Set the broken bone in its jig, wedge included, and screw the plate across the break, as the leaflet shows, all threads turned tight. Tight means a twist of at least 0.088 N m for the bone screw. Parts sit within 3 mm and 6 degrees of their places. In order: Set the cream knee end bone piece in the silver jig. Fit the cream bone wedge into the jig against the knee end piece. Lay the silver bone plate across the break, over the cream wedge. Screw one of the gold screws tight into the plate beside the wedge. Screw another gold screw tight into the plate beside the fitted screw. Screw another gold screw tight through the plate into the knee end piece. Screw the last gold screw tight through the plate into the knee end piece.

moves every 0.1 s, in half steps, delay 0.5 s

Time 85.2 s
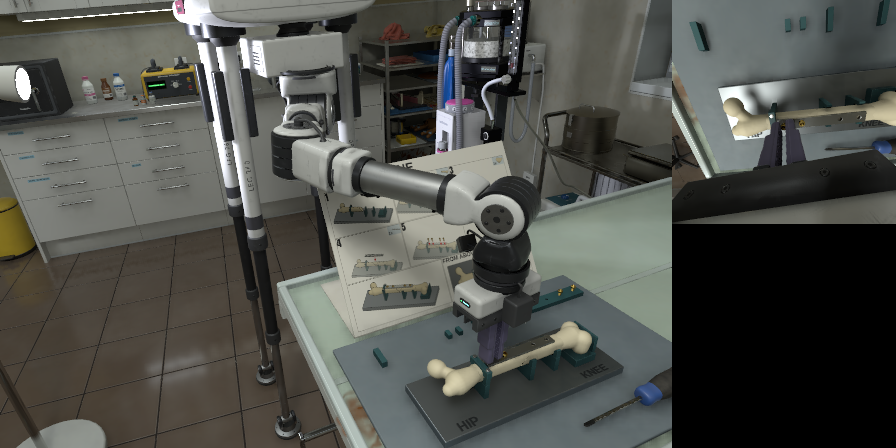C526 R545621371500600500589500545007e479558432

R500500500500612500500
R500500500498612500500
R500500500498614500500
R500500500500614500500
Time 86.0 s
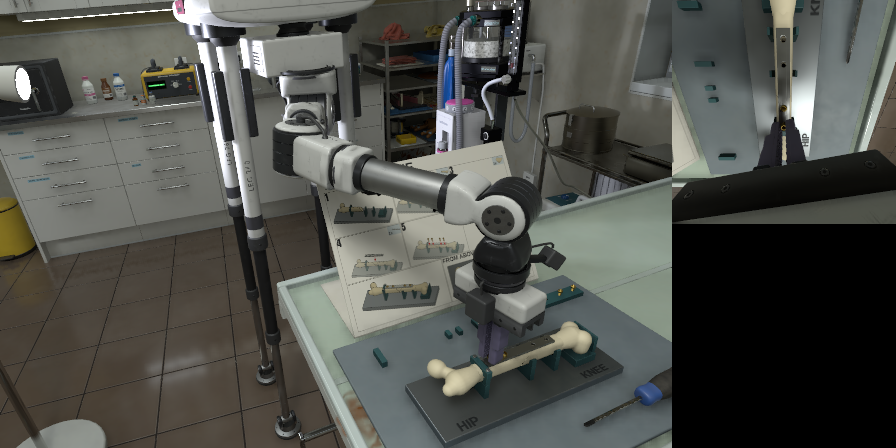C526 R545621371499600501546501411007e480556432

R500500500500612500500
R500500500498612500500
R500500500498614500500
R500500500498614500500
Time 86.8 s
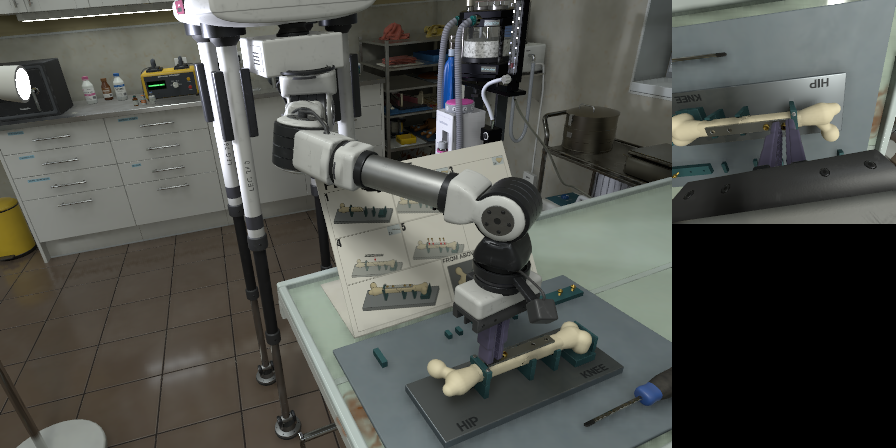C526 R546621371500600501403500474007e480554432

R500502500498614500500
R500502500500612500500
R500502500500612500500
R500502500500606500510
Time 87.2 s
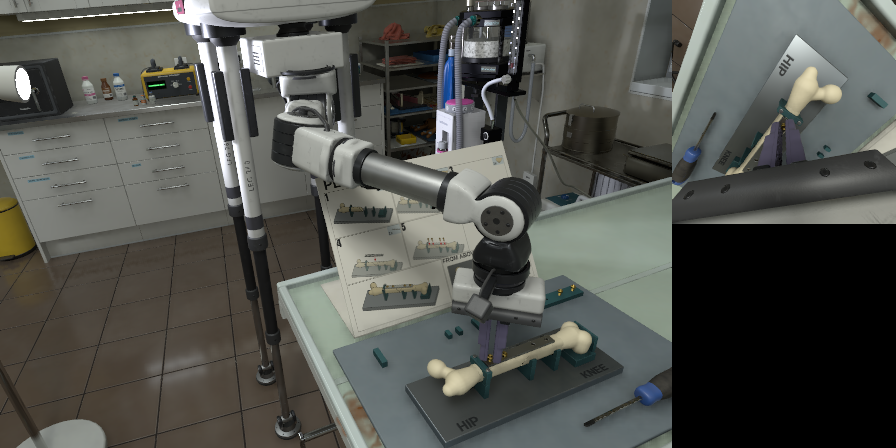C526 R546621371500600501411500545007e480554432

R500500500500568500505
hold
hold
hold
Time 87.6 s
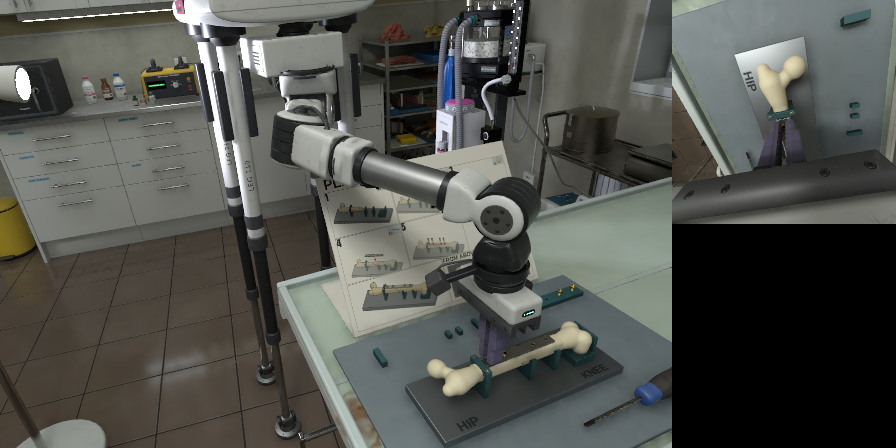C526 R546621371500600500474500597007e480552432

hold
hold
hold
hold
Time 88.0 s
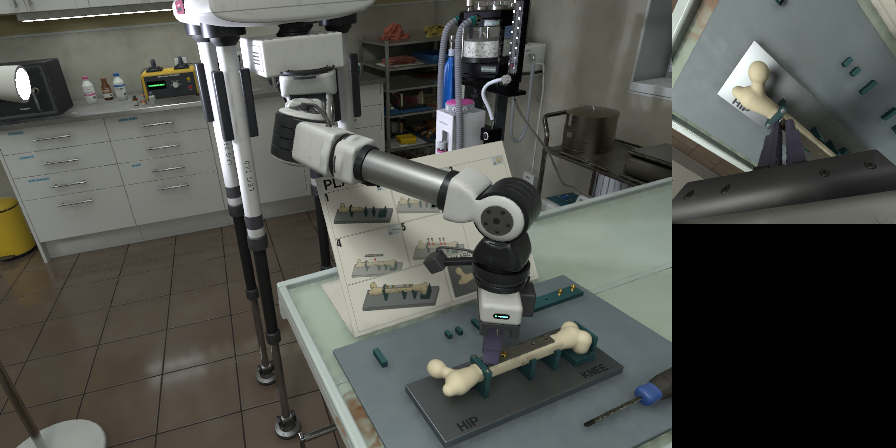C526 R546621371500600500525500597007e481551432

hold
R500500500500492500500
R500500500500454500500
R500500500500412500500
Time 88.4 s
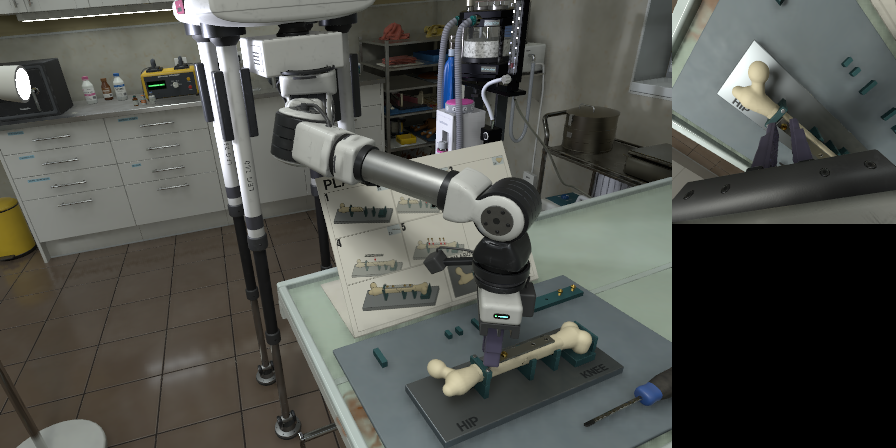C526 R546621371500600500524500597012e481551432

R500500500500392500500
R500502500500388502500
R500502500500386502500
R500500500502386500500
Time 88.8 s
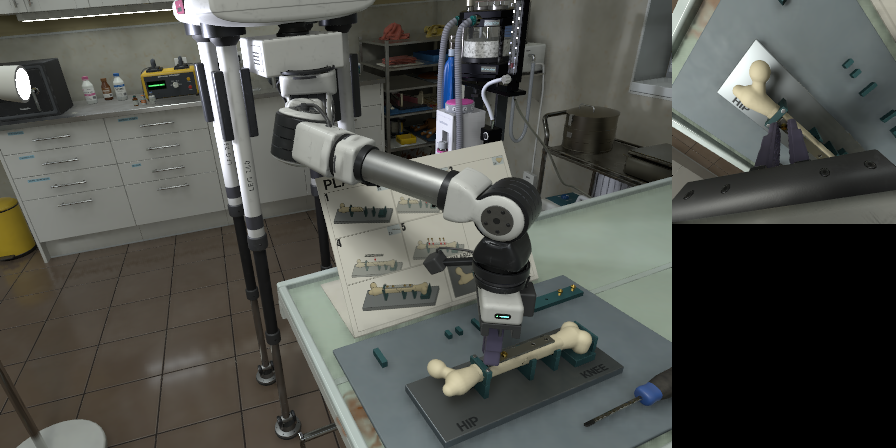C526 R546621371500600500510500599012e481552432

R500498500502388500500
R500500500500388500500
R500500500500386500500
R500500500500386500500
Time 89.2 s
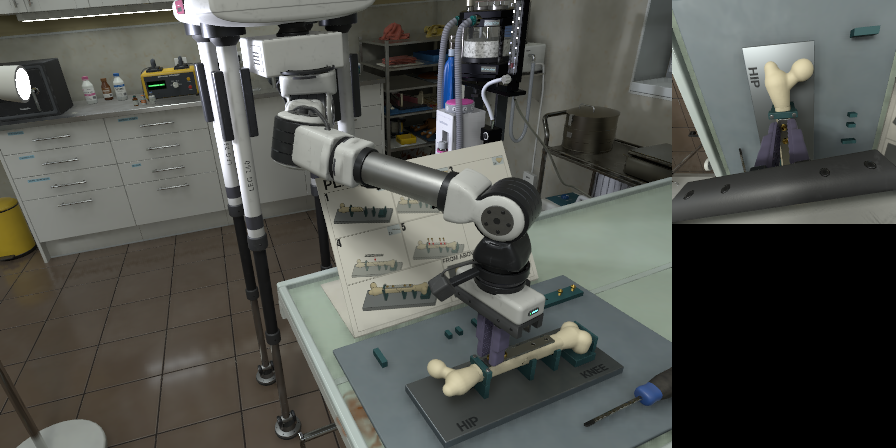C526 R545621371499600500443499582012e480553432

R500500500500388500500
R500500500502388500500
R500500500502386500500
R502500500500386500500
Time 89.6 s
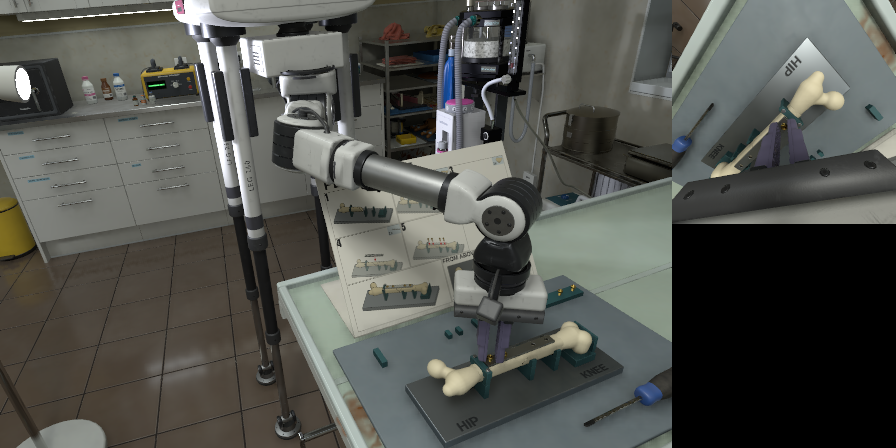C526 R546621371500600501401499512012e480554432

R500500500500388500500
R500500500500388500500
R500500500500388500500
R500500500500386500500
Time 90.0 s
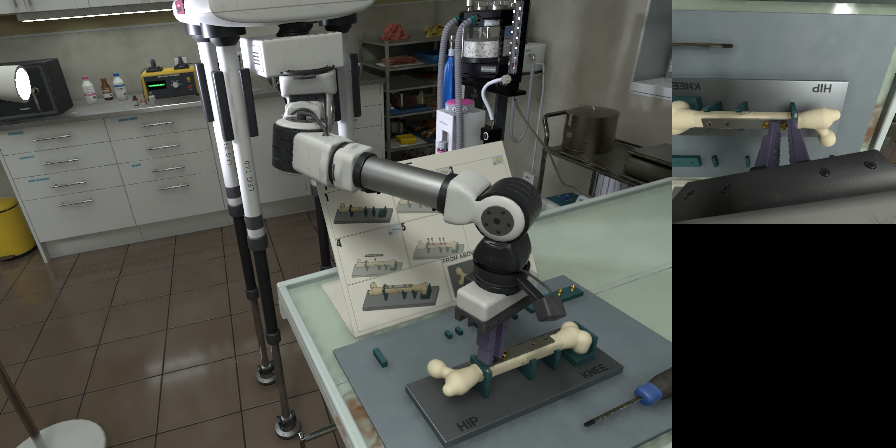C526 R545621371500600501424500435012e480555432

R500500500502386500500
R500500500502388502500
R500500500500388500500
R500500500500386500500
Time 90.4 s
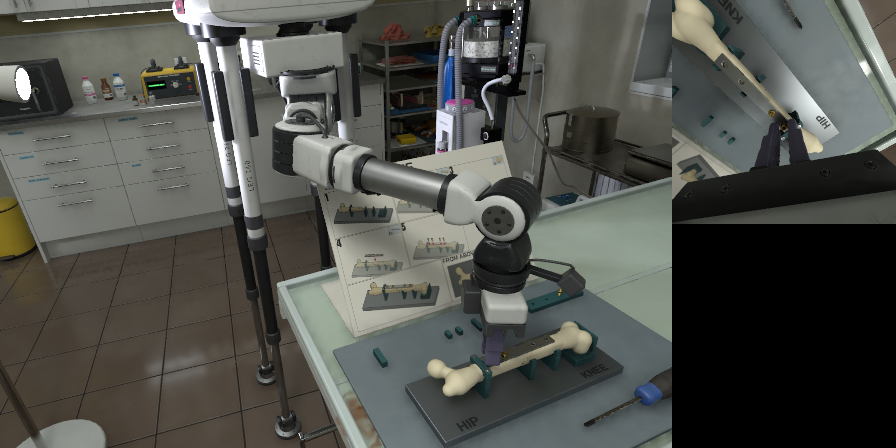C526 R546621371500600500498500400012e480556432

R500500500500386500500
R500500500502388500500
R500502500502388500500
R500500500500394500500
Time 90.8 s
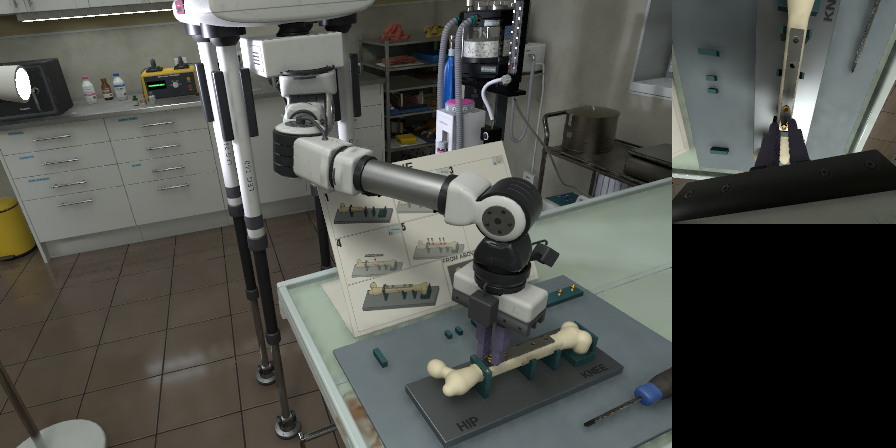C526 R546621371499600501573501431012e480557432

R500500500500432500500
hold
hold
hold
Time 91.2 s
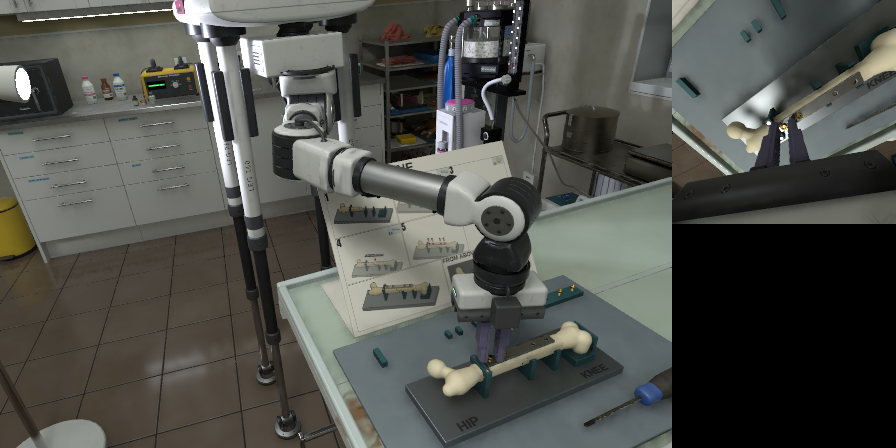C526 R545621371500600501600500508012e480558432

R500498500500500500488
hold
hold
hold
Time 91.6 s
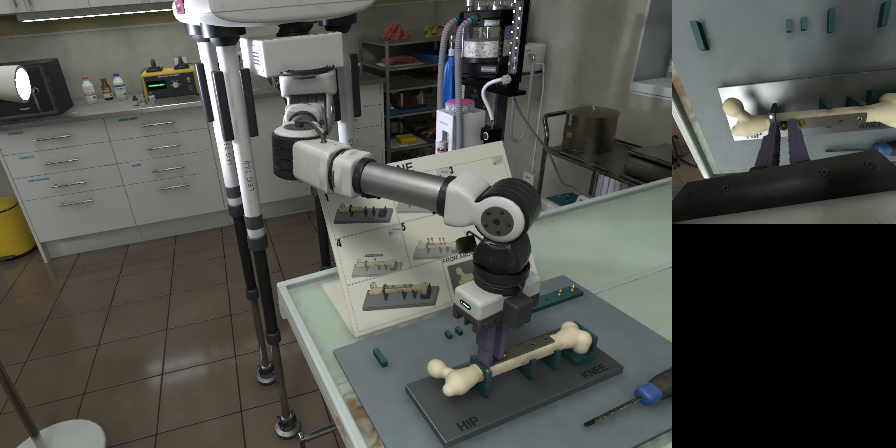C526 R545621371500600501588500547012e480558432

R500500500498526500500
R500500500498570500500
R500502500500600500500
R500502500500610500500
R500502500500614500500
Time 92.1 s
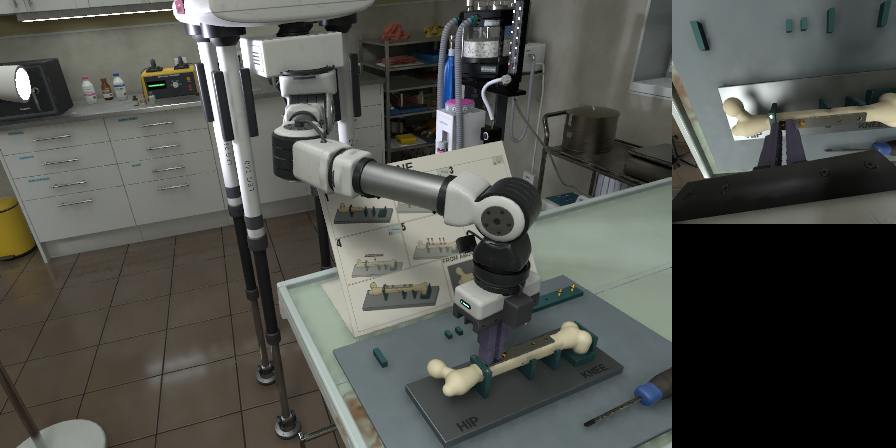C526 R545621371500600501588500547007e480558432

R500502500500614500500
R500502500500612500500
R500502500498612500500
R500502500498614500500
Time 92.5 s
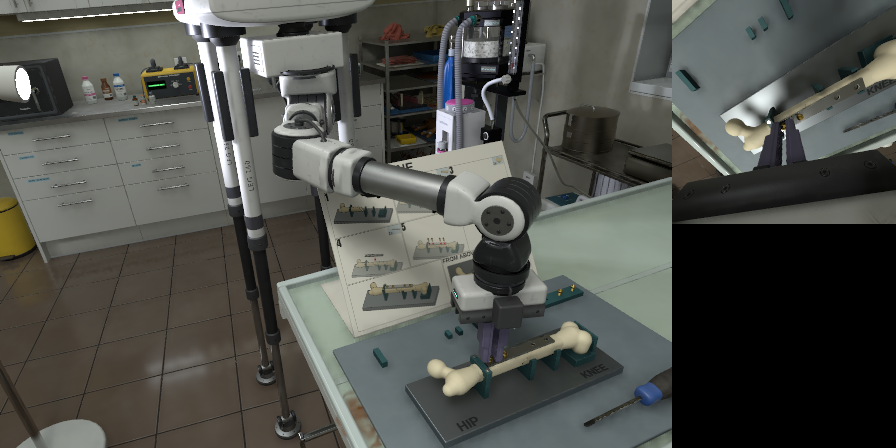C526 R545621371500600501600500495007e480558432

R500502500500614500500
R500502500500612500500
R500502500500612500500
R500502500500614500500
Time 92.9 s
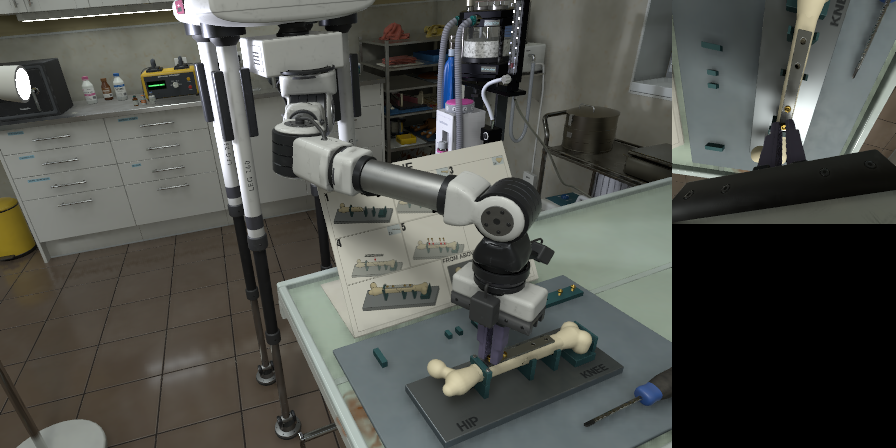C526 R545621371500600500555500416007e480557432

R500502500500614500500
R500502500500612500500
R500502500500612500500
R500502500500614500500
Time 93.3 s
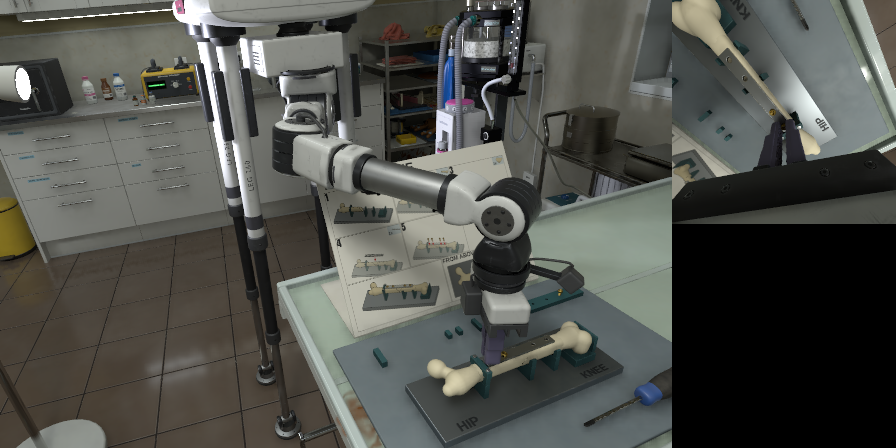C526 R545621371500600500485500401007e480556432

R500502500498614500500
R500502500498612500500
R500502500500612500500
R500502500500614500500
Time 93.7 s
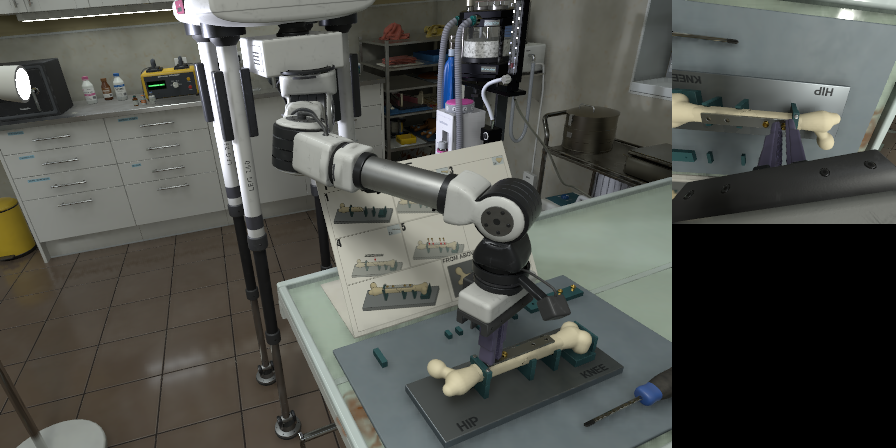C526 R545621371500600501416500445007e480555432

R500502500500614500500
R500502500500612500500
R500502500500612500500
R500502500500614500500e502498500
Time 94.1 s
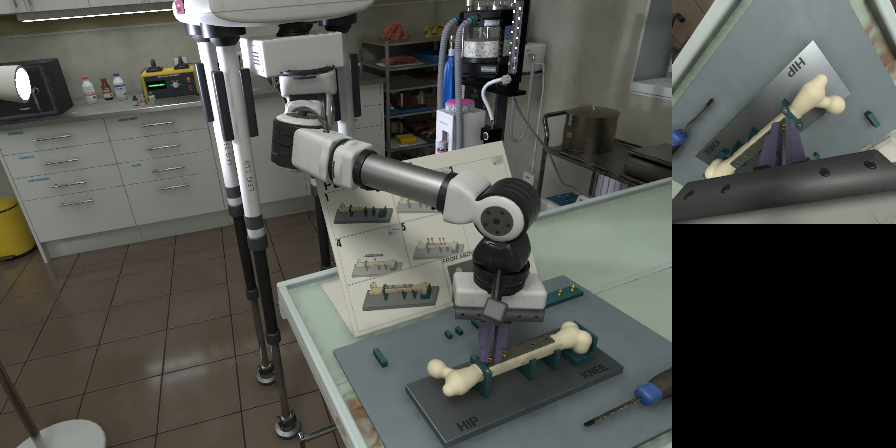C526 R546621371500600500403500526007e480554432

R500502500500614500500
R500502500500588500510
R500500500500544500505
hold
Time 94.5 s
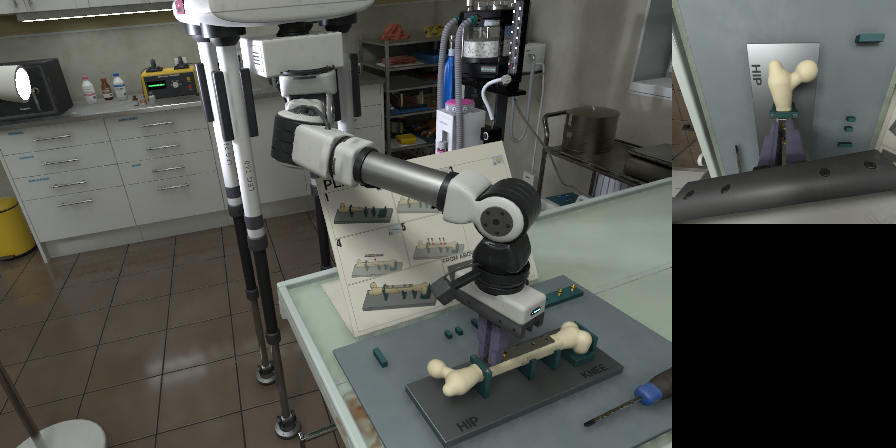C526 R546621371500600501464499593007e481552432

hold
R500500500500474500500
R500500500500430500500
R500500498500398500500
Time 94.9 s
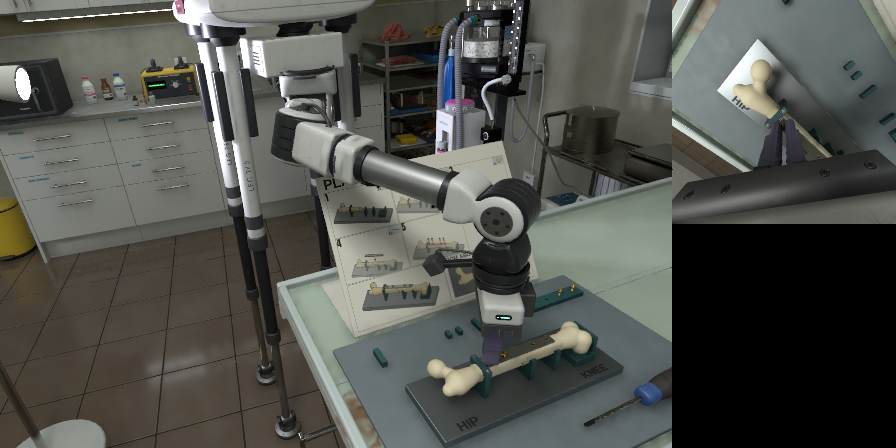C526 R546621371500600501524499597008e481551432

R500500498500388500500
R500500500500388502500
R500500500500388502500
R500500500500386500500
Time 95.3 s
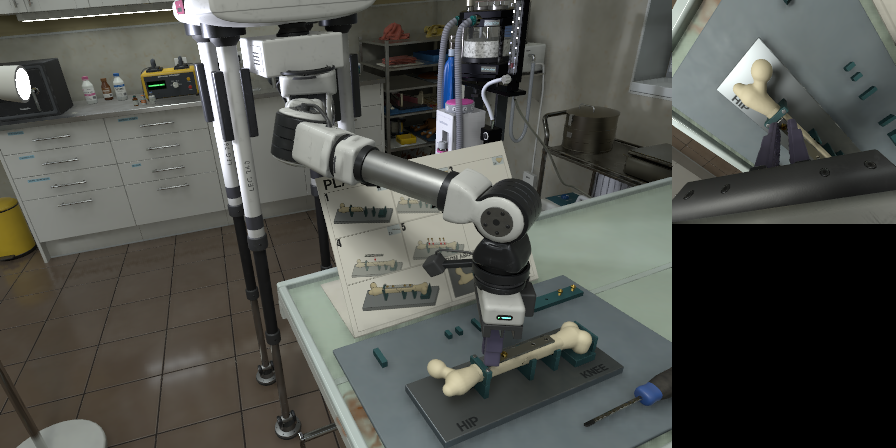C526 R546622371500600501511499599012e481552432

R500500500502386500500
R500500500502386500500
R500500500500388500500
R500500500500388500500
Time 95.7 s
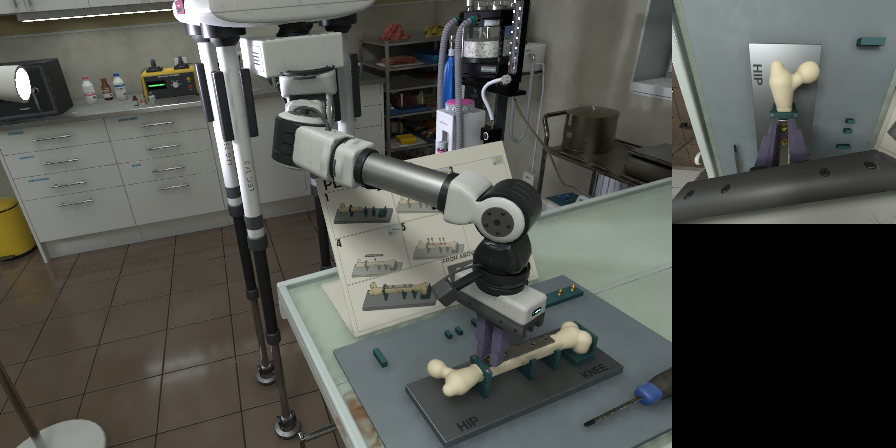C526 R546622371499600501435499576012e481553432

R500500500500386500500
R500500500502386500500
R500500500502388500500
R502500500500388500500
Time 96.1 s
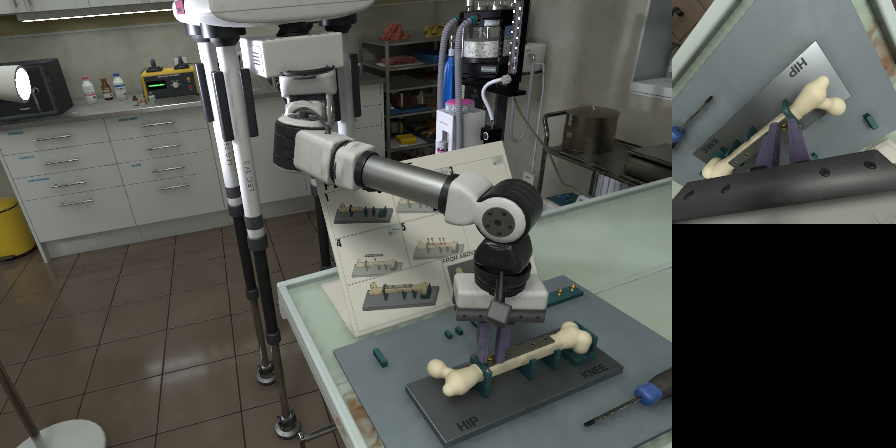C526 R545622371499600501400499492012e480555432

R500500500500386500500
R500500500500386500500
R500500500502388500500
R500500500502388500500
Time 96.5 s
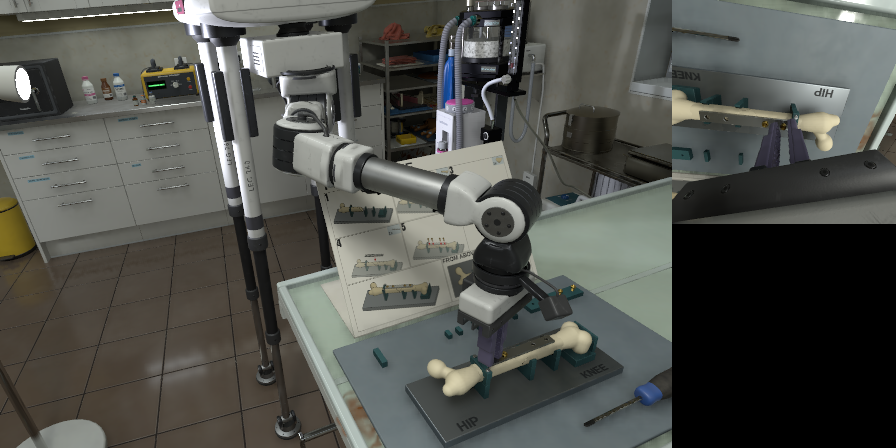C526 R545621371499600501432500427012e480555432

R500500500500386500500
R500500500500386500500
R500500500500388500500
R500500500502388500500
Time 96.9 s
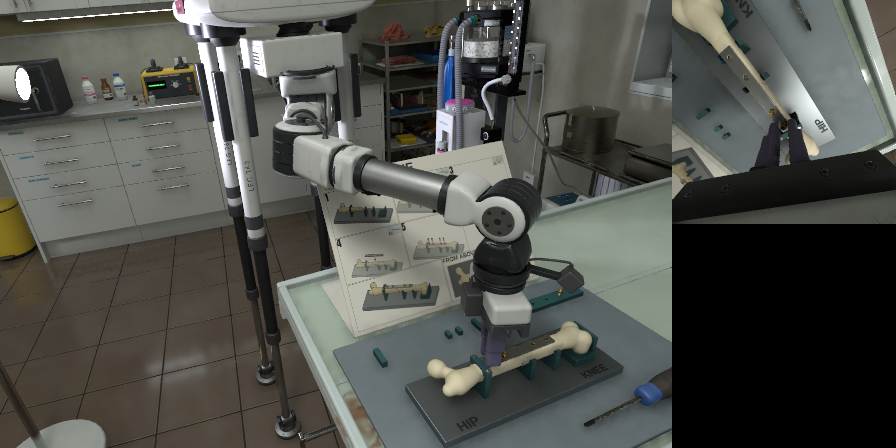C526 R546621371500600500509500400012e480556432

R500500500502386500500
R500500500500386500500
R500500500500388500500
R500500500500412500500
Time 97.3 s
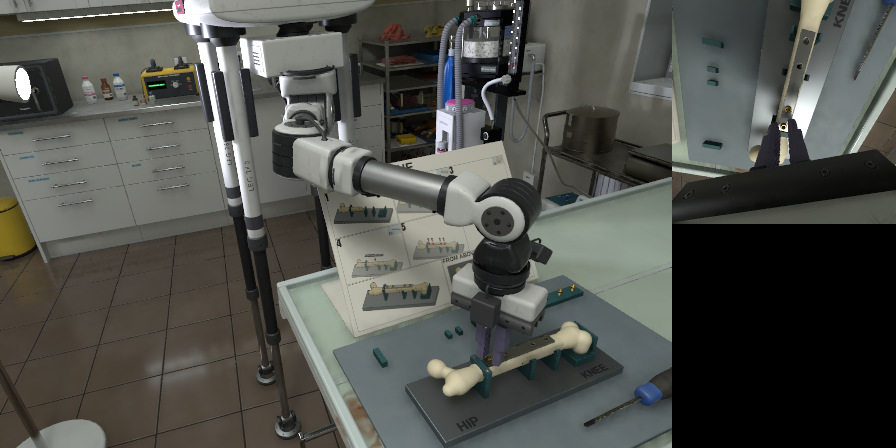C526 R545621370500600500586500448012e480557432

R500500500500456500500
R500500500
hold
hold
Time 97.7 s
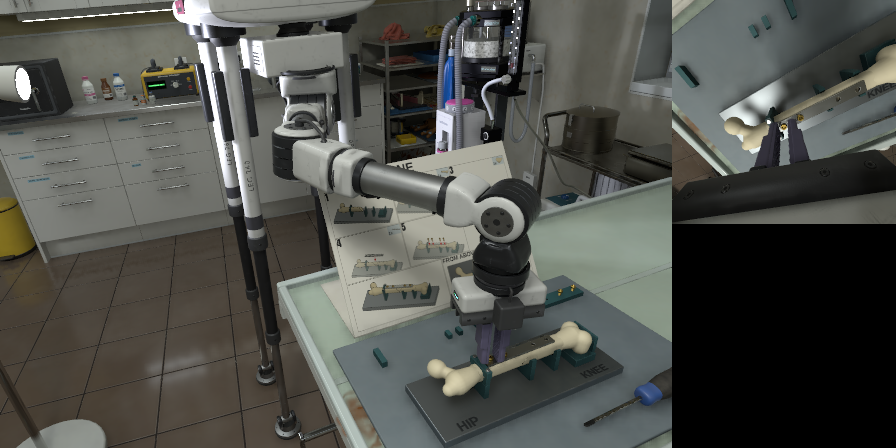C526 R545621371500600501598500519012e480558432

hold
R500500500500500500488
hold
hold
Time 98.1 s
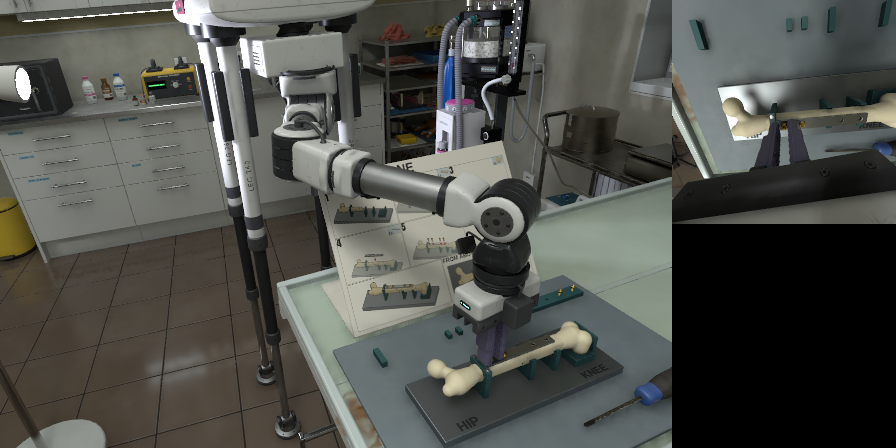C526 R545622371500600501588500547012e480558432

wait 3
R500500500500508500500
R500500500500546500500
R500500500500588500500
R500500500500608500500
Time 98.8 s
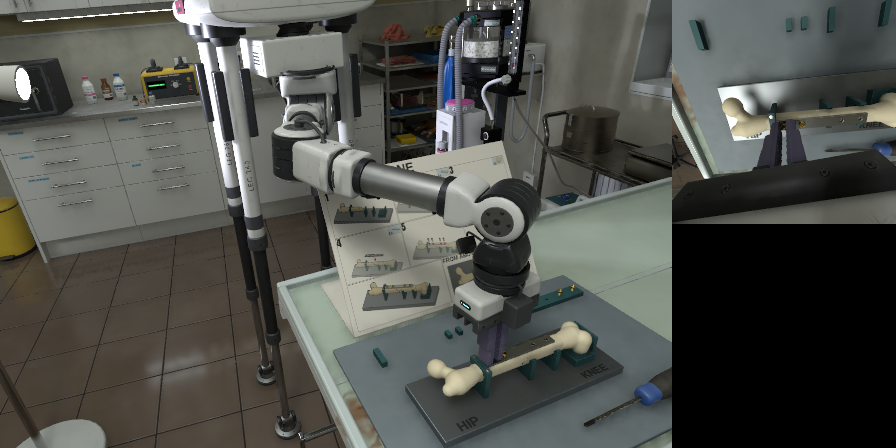C526 R545622371500600501588500547007e480558432

R500500500498612500500
R500500500498614500500
R500500500500614500500
R500500500500612500500
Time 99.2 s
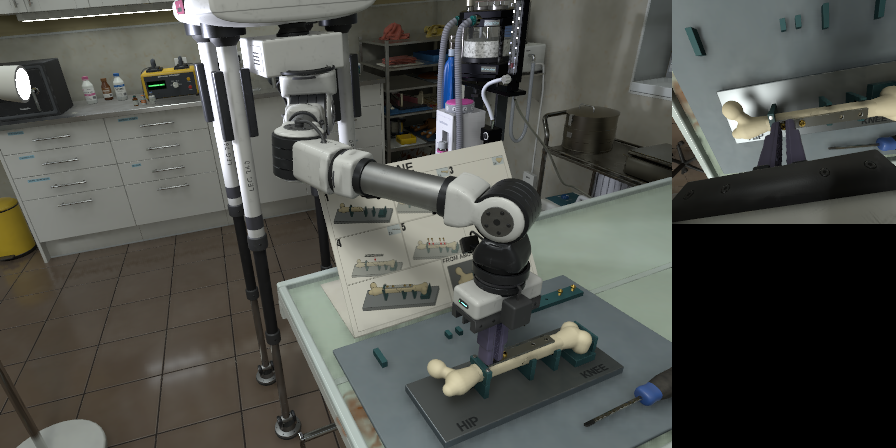C526 R545622371500600501594500534007e480558432

R500500500498612500500
R500500500498614500500
R500500500498614500500
R500500500498612500500
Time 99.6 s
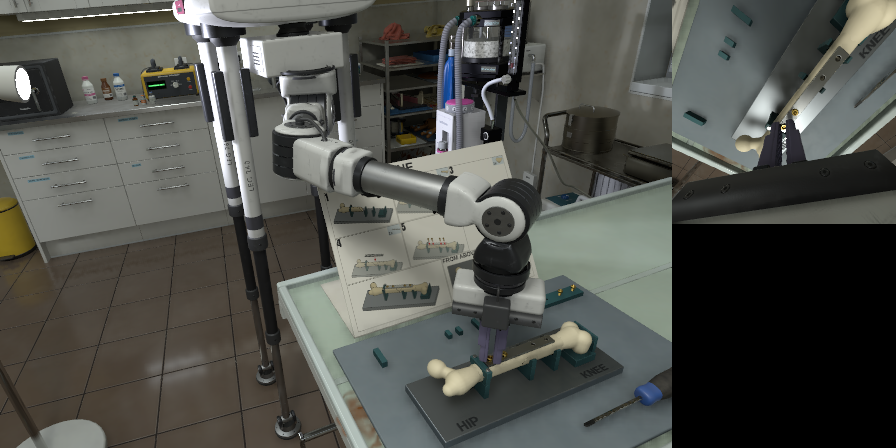C526 R545622371499600500589501454007e480557432

R500500500498612498500
R500500500500614498500
R500500500500614500500
R500500500498612502500
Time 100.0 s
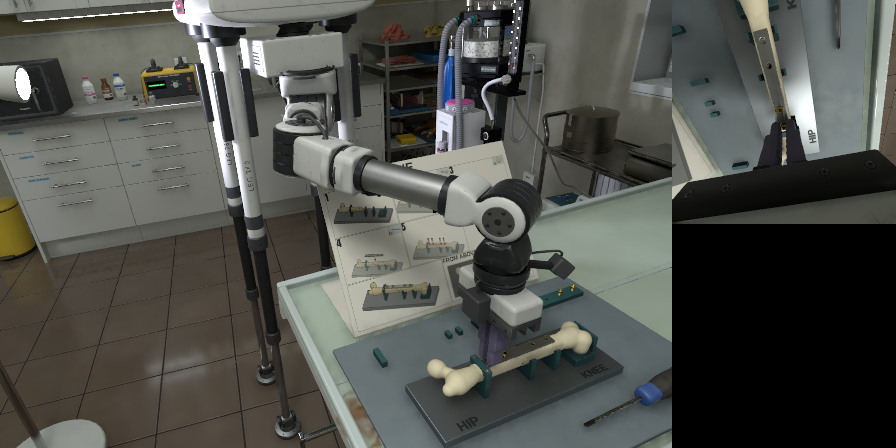C526 R545622371499600501515501401007e480556432

R500500500498612500500
R500500500498614500500
R500500500500614500500
R500500500500612500500
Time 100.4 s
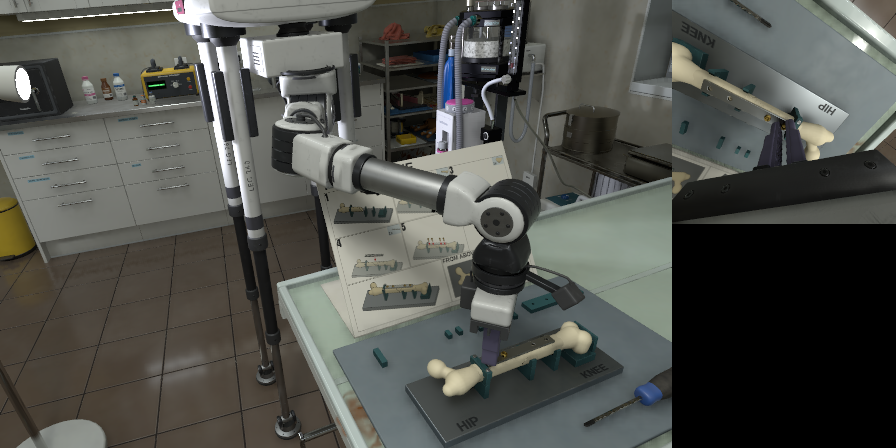C526 R545622371500600501445501416007e480556432

R500500500500612500500e500502500
R500500500498614500500
R500500500498614500500
R500500500500614500500
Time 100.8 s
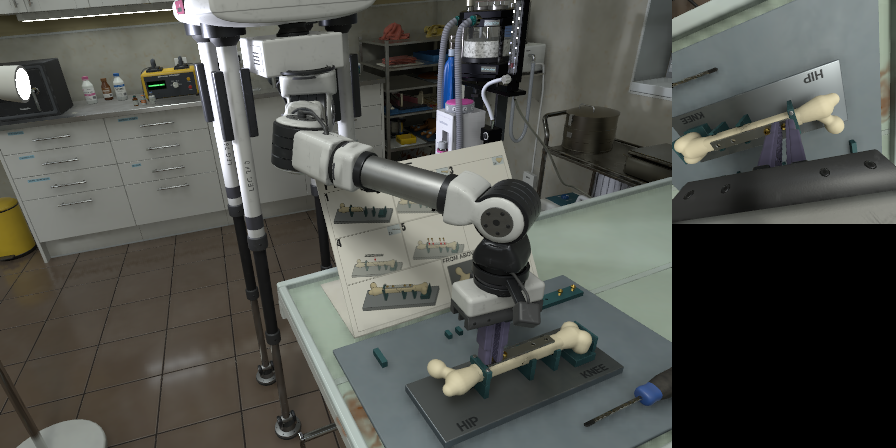C526 R546622371500600500401500484007e480554432

R500500500500612500500
R500500500500612500500
R500500500500606500510
R500500500500568500505
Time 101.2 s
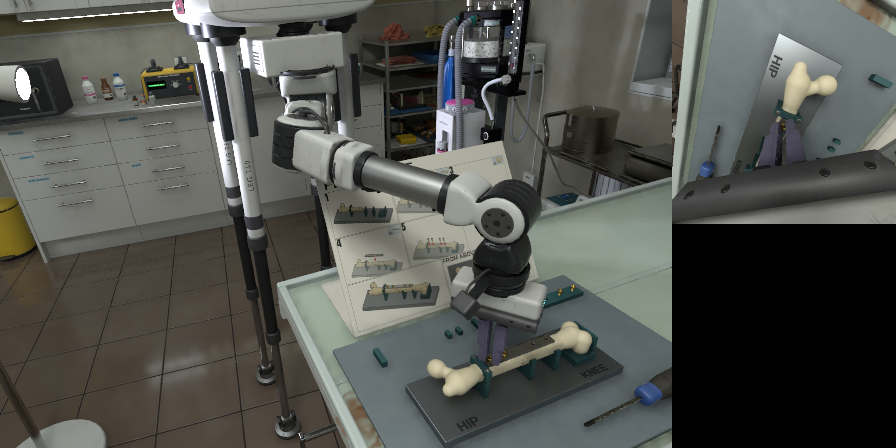C526 R546622371500600501422499563007e480554432

hold
hold
hold
hold
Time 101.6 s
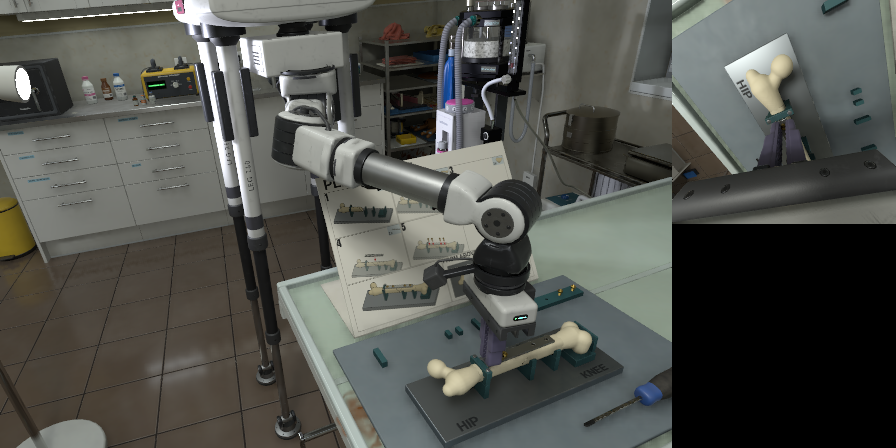C526 R546622371500600501495499600007e481553432

hold
R500498500
R500496500500494500500
R500496500500456500500
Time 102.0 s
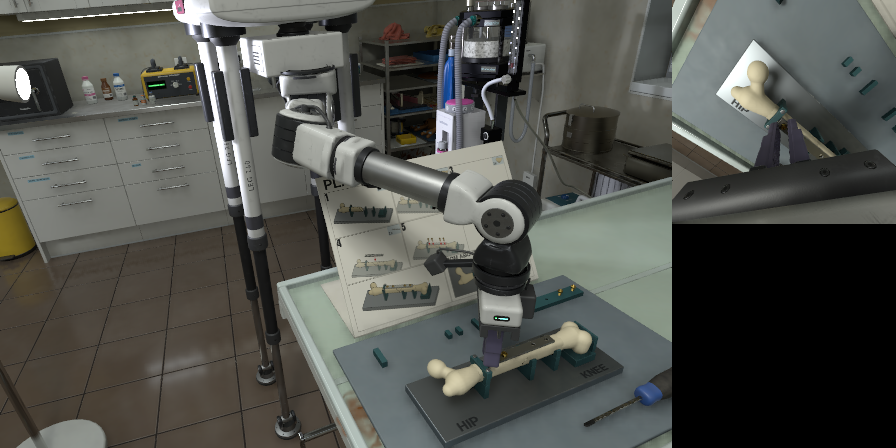C526 R546622371500600501524499597012e481552432

R500498500500416500500
R500500500500396500500
R500502500500392500500
R500500500500392500500
R500500500500392500500
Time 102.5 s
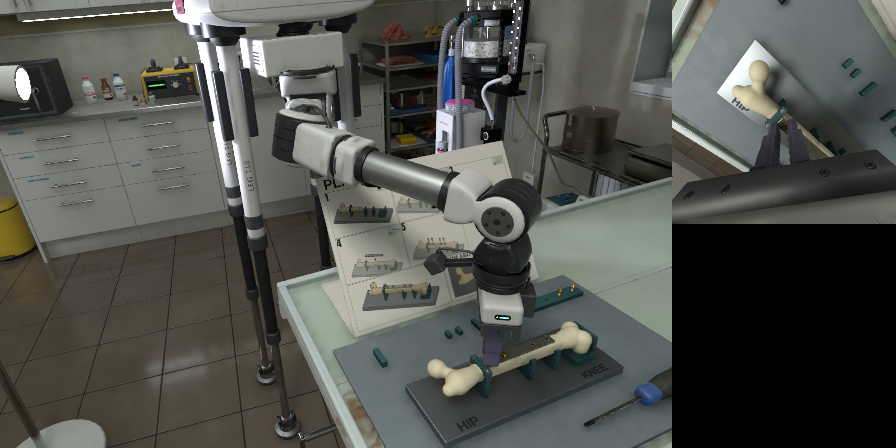C526 R546621371500600501519499598012e481552432

R500500500500392500500
R500500500500394500500
R500500500500394500500
R500500500500392502500
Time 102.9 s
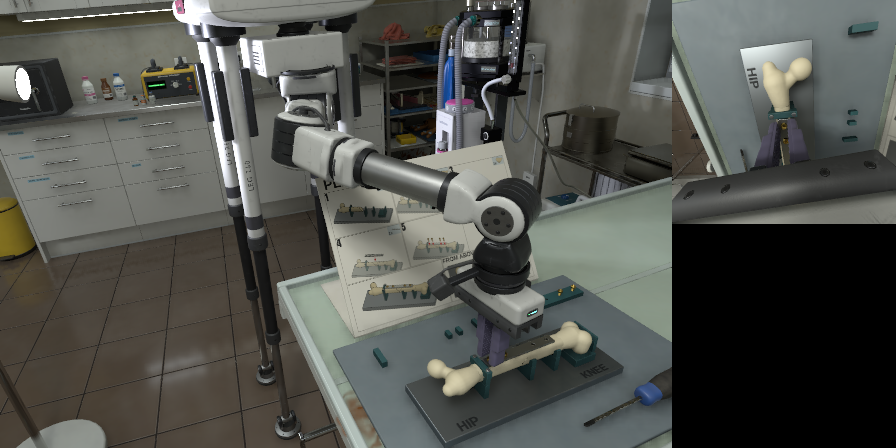C526 R545621371500600501446499584012e480553432

R500500500500392502500
R502500500502392500500
R500500500502392500500
R500500500500392500500
